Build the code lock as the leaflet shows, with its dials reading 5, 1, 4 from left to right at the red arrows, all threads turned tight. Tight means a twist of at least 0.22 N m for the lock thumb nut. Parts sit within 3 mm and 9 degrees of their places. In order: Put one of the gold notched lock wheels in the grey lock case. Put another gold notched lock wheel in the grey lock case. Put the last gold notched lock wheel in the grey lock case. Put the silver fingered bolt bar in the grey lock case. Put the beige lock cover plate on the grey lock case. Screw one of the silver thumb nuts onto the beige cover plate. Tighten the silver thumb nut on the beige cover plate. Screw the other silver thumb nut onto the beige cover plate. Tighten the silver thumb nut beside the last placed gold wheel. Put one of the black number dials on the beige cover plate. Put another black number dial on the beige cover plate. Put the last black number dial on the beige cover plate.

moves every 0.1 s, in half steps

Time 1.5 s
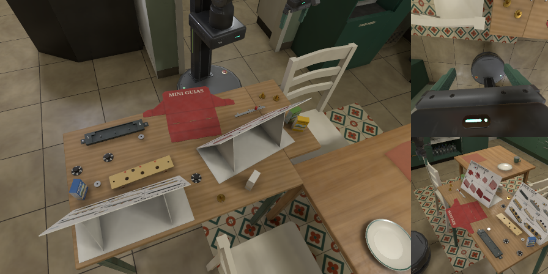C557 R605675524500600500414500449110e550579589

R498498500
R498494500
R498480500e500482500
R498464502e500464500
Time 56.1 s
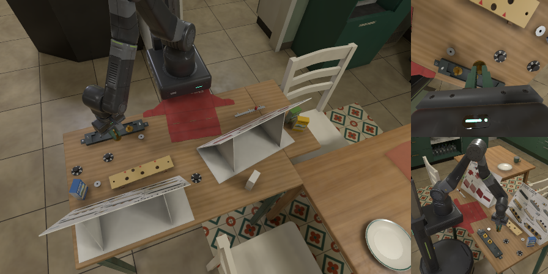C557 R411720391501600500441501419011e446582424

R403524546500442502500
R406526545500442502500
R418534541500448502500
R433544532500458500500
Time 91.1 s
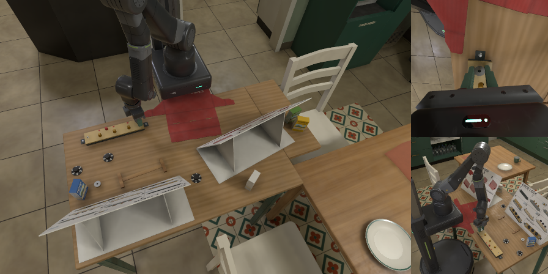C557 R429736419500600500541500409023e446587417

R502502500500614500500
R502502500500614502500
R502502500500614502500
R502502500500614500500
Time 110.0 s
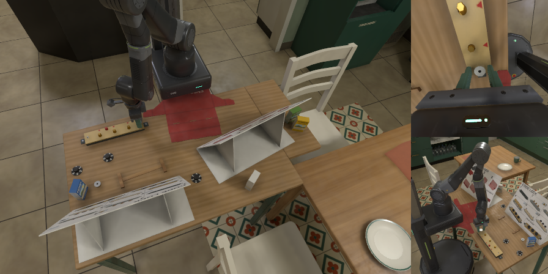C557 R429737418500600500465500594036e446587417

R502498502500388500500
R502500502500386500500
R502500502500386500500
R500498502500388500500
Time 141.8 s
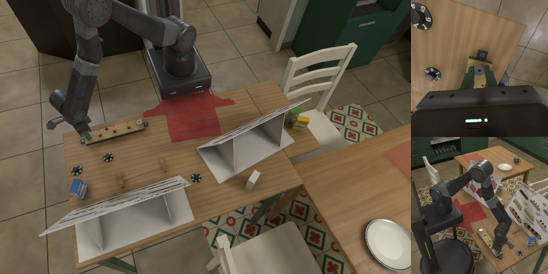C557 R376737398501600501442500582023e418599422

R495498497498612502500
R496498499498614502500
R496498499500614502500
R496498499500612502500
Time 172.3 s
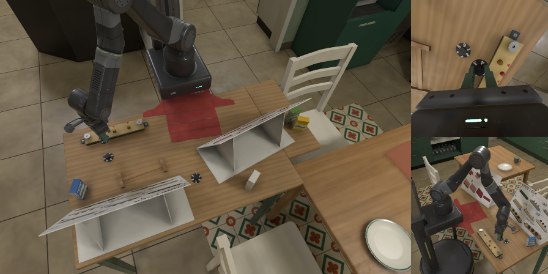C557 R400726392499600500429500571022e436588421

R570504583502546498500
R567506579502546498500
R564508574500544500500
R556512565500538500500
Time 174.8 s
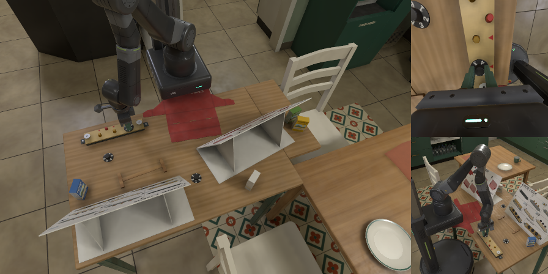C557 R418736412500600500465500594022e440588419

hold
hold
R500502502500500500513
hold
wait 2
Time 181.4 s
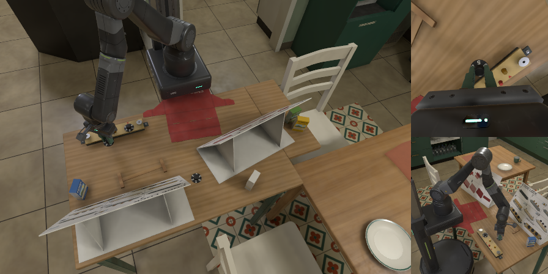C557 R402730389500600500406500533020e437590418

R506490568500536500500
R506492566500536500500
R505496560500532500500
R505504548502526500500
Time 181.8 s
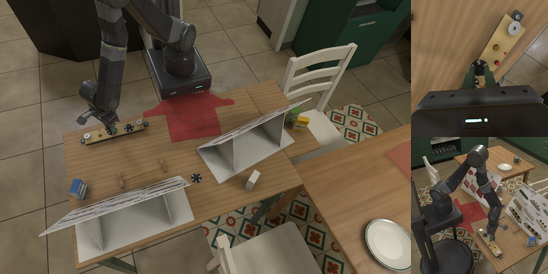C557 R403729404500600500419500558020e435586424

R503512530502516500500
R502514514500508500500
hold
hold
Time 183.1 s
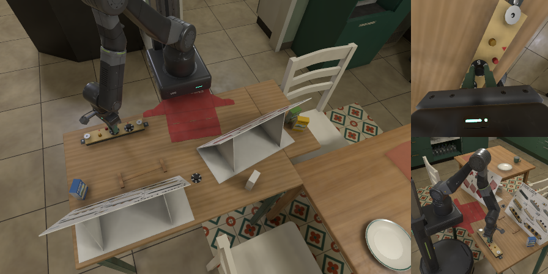C557 R403736407500600500422500563020e432590421

R502506502
hold
hold
R500500502500498500514
hold
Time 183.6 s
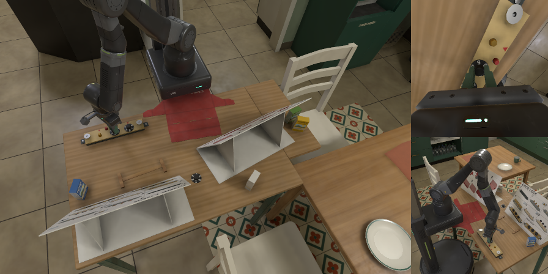C557 R403736407500600500422500562020e432591420

hold
hold
hold
hold
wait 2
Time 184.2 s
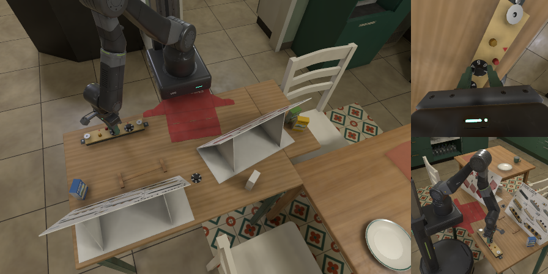C557 R403737407500600500421500562034e431591420

R502482502
R506462499500498500500
R526452487498480502500
R552456474496458503504
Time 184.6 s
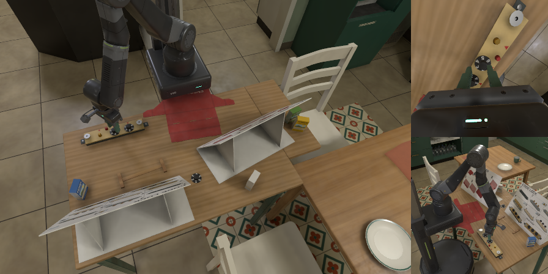C557 R405730406500600500418500557034e436586424

R576472460496440503500
R589490452494428501500
R596500448494422501500
R597502450494422499500
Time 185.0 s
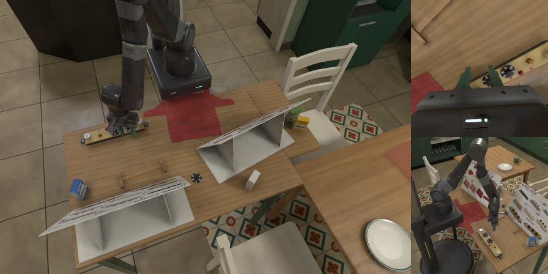C557 R423727396499600496401499510038e450582421

R599502452494422499500
R599502450493422497500
R599502450493422497500
R599502452493422495500
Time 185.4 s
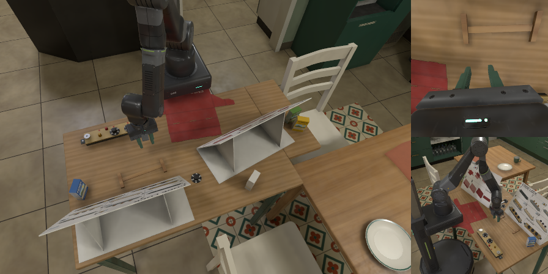C557 R444728385503600492411499454038e463583417

R600502456495422495500
R598500458497422494500
R599500462497422494500
R598502466497422492500
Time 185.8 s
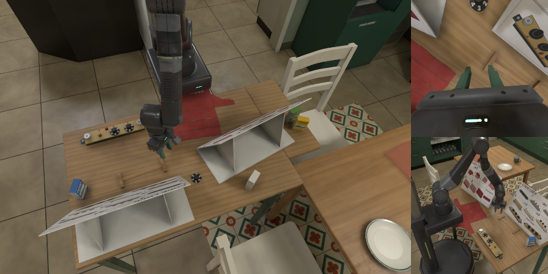C557 R467728374512599495458500409038e474585414

R598502470497422492500
R596502469499422494500
R590508459499428494500
R581512451501436494500
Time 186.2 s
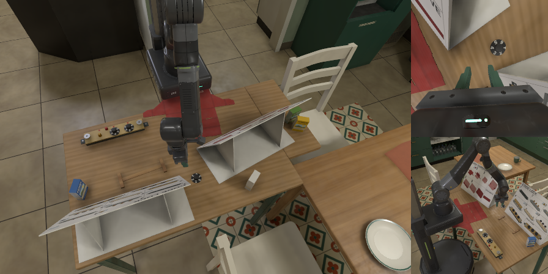C557 R487730366517599502512500401038e485589410

R563514452501450496500
R543512456500466498500
R528510463498480498500
R519508472498486500500
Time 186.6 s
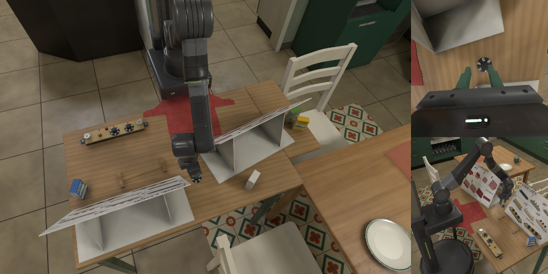C557 R496733357517598506535500406038e491596405

R510504486500492500500
hold
hold
hold
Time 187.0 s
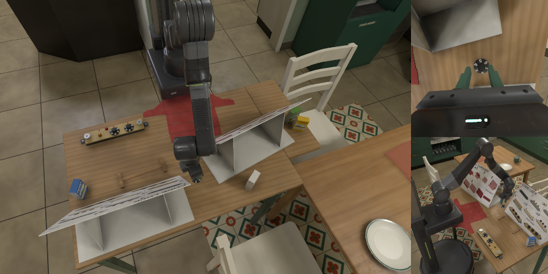C557 R497733356517598507537501407038e492598403

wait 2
R500508500500506500500
R502518498500510500500
R501526496498512500500
R501528496498512500500
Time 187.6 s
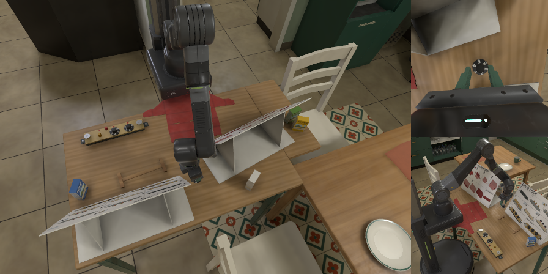C557 R497737355517598506531500405038e492600402

R500526498500510500500
R500520500500506500500
R500510502
R500502502
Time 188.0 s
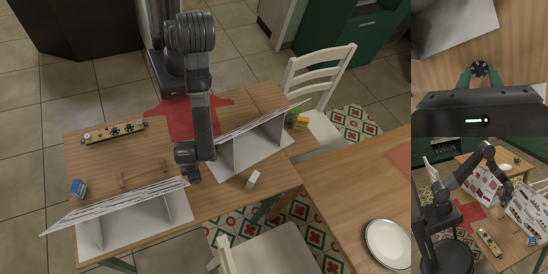C557 R497741354517598505527500404038e492603399

hold
R500498502500500500462
R500498502
hold
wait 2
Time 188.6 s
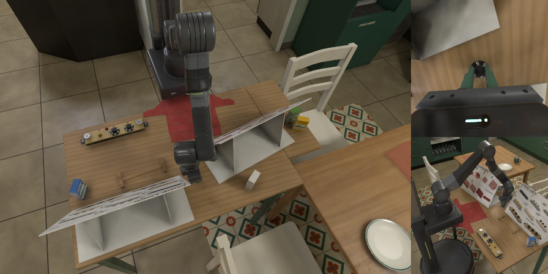C557 R497741355517598505527500404024e492603399

hold
R500496502
R498488502500498500500
R499478504500494500500
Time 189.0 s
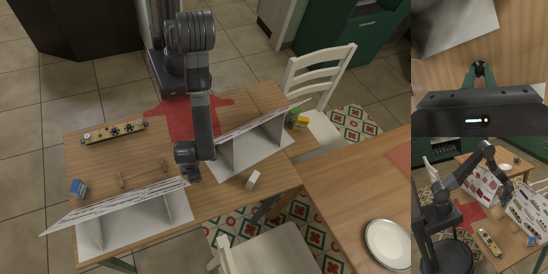C557 R497740355517598505528500404021e492603400

R499468504500490500500
R499464506500486500500
R499468506500488500500
R501476506500492500500
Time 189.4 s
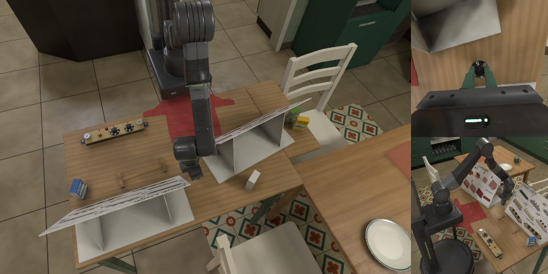C557 R497734355517598506535500406021e492598403

hold
R500494502
hold
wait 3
R491494516
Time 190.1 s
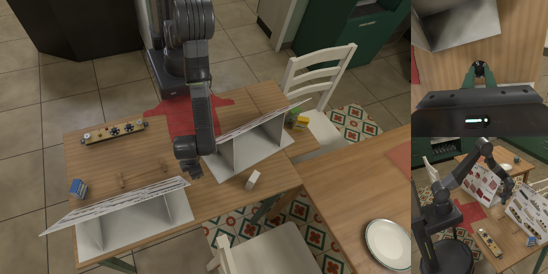C557 R497732355517598507536500407021e492597404

R479486532500498500500
R464476551500496500500
R449472566500494500500
R429476568500492500500
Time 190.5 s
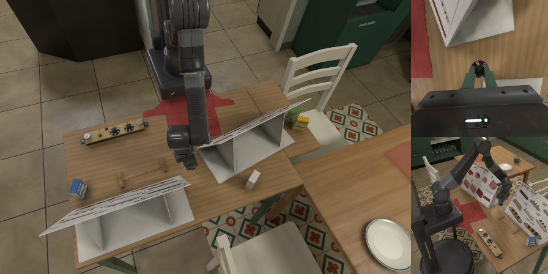C557 R491729363517598507538500408021e487591409

R411484559500492500500
R401492546500492500500
R395496537500492502500
R395498535500490502500
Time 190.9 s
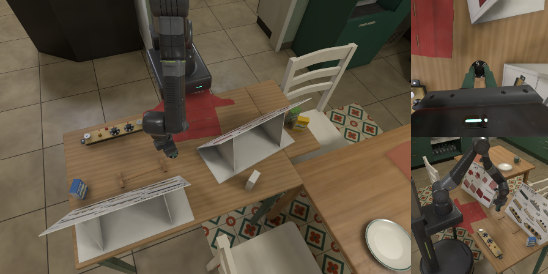C557 R469726376517598508544500410021e475586413

R395498535500490502500
R393498535500492502500
R392498533500492500500
R395498535500490500500
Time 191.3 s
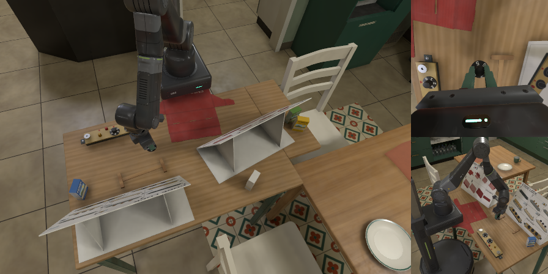C557 R446726383516598509550500413021e460586414

R395498535500490502500
R395498535500492502500
R395498535500492502500
R396500535500490502500
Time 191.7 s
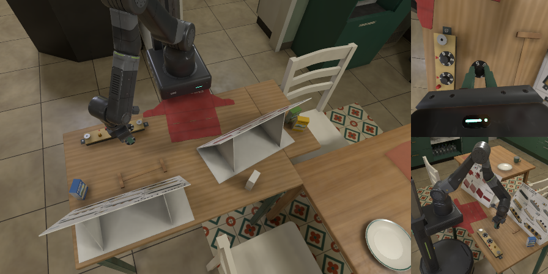C557 R423726390515598510556500417021e445587418

R396500535500490502500
R394498533500492500500
R396498533500492500500
R404506533500492502500
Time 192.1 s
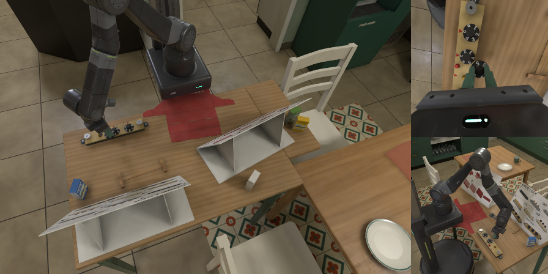C557 R401726397515598511561499421021e431590422

R418514529500494502500
R448522517500496502500
R479528508
R496518503
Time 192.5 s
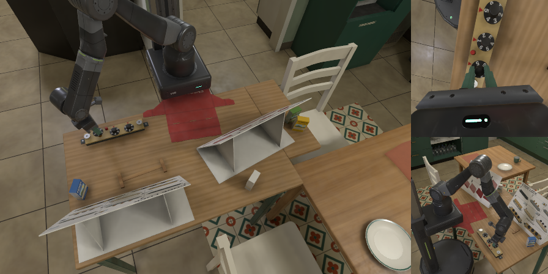C557 R388730401514598512564500423021e423595422

hold
hold
R504502499
R504506499
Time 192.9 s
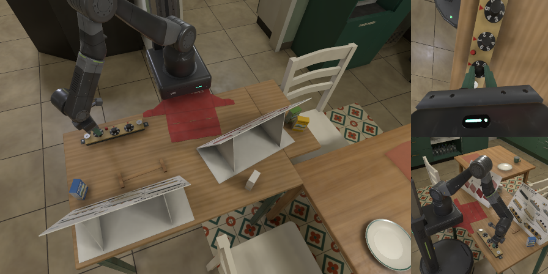C557 R388731401514598512564500423021e423595421

R502510500
R502510502
R502512502
R502514502
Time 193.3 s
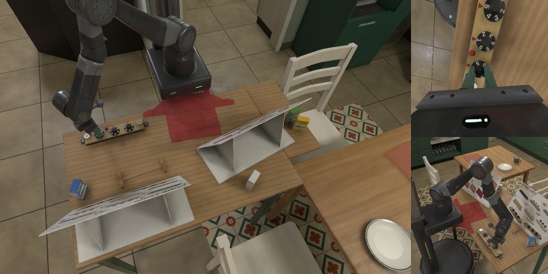C557 R389734401514598512564500423021e422597420

R500514502
R500512502
hold
hold
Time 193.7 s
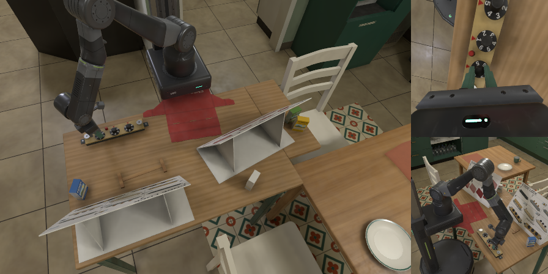C557 R389736401514598512564500423021e421599419

hold
hold
R502500502500500500514
hold
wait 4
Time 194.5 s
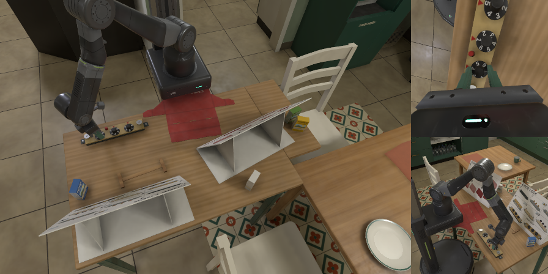C557 R389736401514598512564500423035e421599419

R500490500
R500478500
R500456502
R502436502498502502500
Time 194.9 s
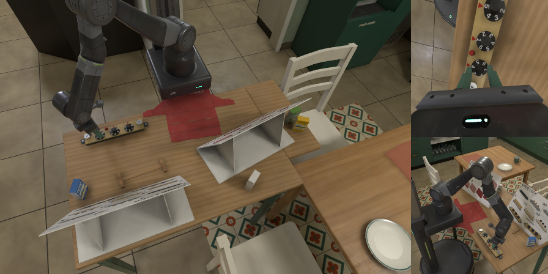C557 R389733401514598512564500423035e423596421

R500420500495506507536
R500408498490510512500
R498408498488514514500
R498416500490514514500
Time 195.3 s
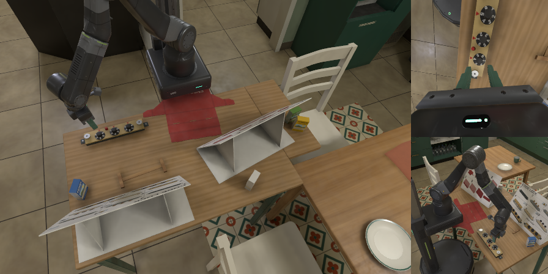C557 R388714401507600505558500419047e431582431

R498434498492512512500
R500454498494508509500
R500474500497504505500
hold
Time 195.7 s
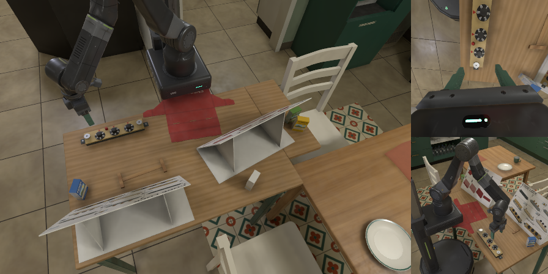C557 R388703400500600500553500415071e437576438

hold
hold
hold
hold
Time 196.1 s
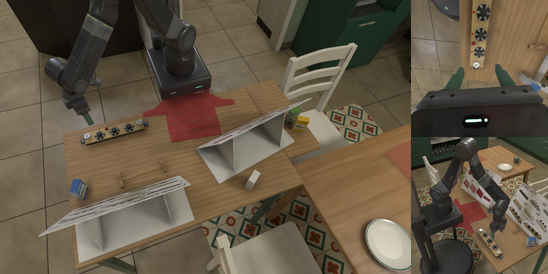C557 R388703400500600500553500415071e437576438

hold
hold
hold
hold
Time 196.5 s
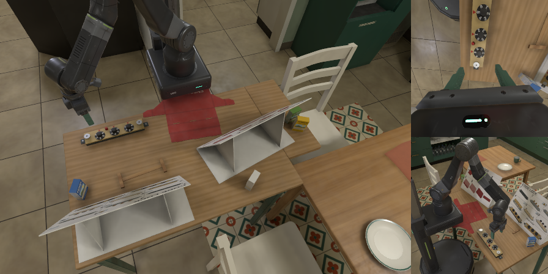C557 R388703400500600500553500415071e437576438

done
